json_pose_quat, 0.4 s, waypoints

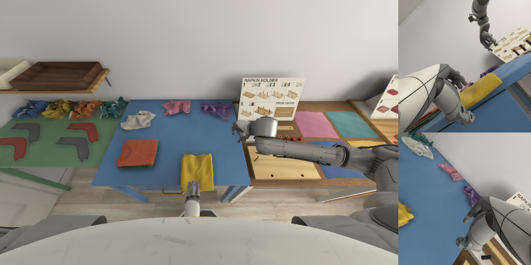R 537 -206 919, -1 -1 -100, 94 35 -1, 24, tips 14 23 134, 16 78 135, 7 47 80, -11 43 71. L 281 18 803, 77 1 -63, -63 0 -77, 69, tips 11 -6 134, 25 -92 136, 6 -92 135, -11 -93 131. Base. Head 0 54. Camera 126 -1 1529, 59 0 -81, 0 -100 0
{"right": {"position": [0.537, -0.206, 0.919], "rotation": [0.001, -0.571, -0.821, 0.004], "gripper": 0.024, "thumb": [0.014, 0.023, 0.134], "index": [0.016, 0.078, 0.135], "middle": [0.007, 0.047, 0.080], "ring": [-0.011, 0.043, 0.071]}, "left": {"position": [0.281, 0.018, 0.803], "rotation": [0.308, -0.641, 0.636, -0.299], "gripper": 0.069, "thumb": [0.011, -0.006, 0.134], "index": [0.025, -0.092, 0.136], "middle": [0.006, -0.092, 0.135], "ring": [-0.011, -0.093, 0.131]}, "base": [0.000, 0.000, 0.000], "head": [0.001, 0.943]}

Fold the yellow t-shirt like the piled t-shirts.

{"right": {"position": [0.544, -0.208, 0.920], "rotation": [0.000, -0.572, -0.820, 0.003], "ring": [-0.011, 0.043, 0.070]}, "left": {"position": [0.274, 0.010, 0.783], "rotation": [0.332, -0.629, 0.625, -0.323], "gripper": 0.066, "thumb": [0.011, -0.009, 0.134], "index": [0.025, -0.091, 0.136], "ring": [-0.011, -0.092, 0.131]}}
